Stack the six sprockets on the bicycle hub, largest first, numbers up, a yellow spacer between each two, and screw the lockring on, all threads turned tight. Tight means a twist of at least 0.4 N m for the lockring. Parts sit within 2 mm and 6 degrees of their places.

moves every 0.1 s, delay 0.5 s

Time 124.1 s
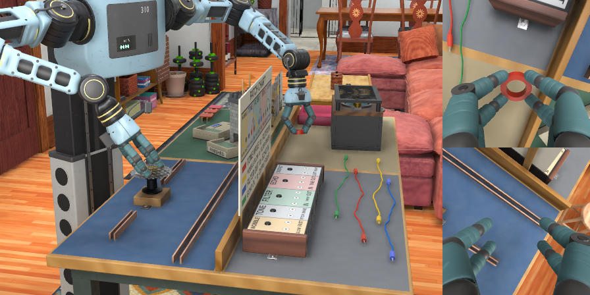C517 R456619606553585504535482408061t519461631i519539631m481539631r481462631e357543594 L556632741506598483400506499020t519518630i519482631m481481631r481520630e508542800

L474493495
hold
hold
L498501500
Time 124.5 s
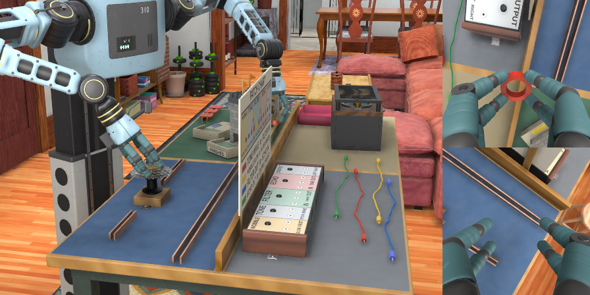C517 R456619606553585504535482408061t519461631i519539631m481539631r481462631e357544594 L537624737508596473401510507020t519518630i519482631m481481631r481520630e498530805

hold
B499499501
B495494508
B488485522
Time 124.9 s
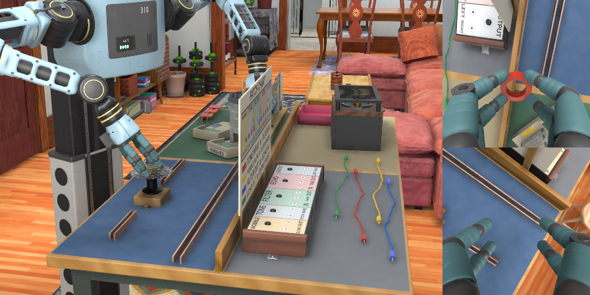C517 R456619606553585504535482408061t519461631i519539631m481539631r481462631e357544594 L531622736508595470401511509020t519518630i519482631m481481631r481520630e495526806

B479473538
B471462552
B466454562
Lt499489496i501518493m501519492r501482493 B463449568
